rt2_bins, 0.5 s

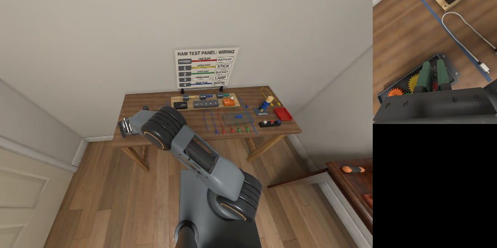R 467 406 93, 67 -26 -70, -36 -93 -1, 13. Base. Camera 12 167 724, 58 0 -82, 1 -100 0

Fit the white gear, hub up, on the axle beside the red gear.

0 127 128 122 128 128 128 255 128 128 128
